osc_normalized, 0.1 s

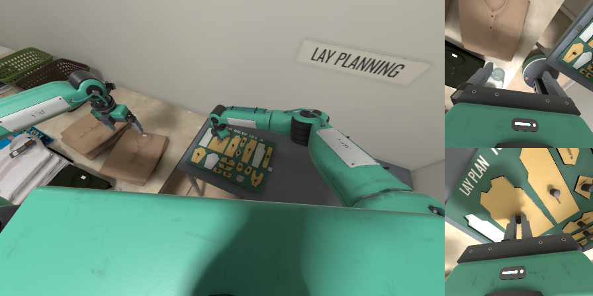R 610 56 27, 1 0 -100, -79 -61 0, 11. L 485 439 249, 0 0 -100, 0 -100 0, 110. Base. Camera 124 8 746, 51 3 -86, 7 -100 0

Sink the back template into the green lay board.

[0.000, 0.000, 0.000, 0.000, 0.000, 0.000, 0.50, 0.000, 0.000, 0.000, 0.000, 0.000, 0.000, -1.00, 0.000, 0.000, 0.000]
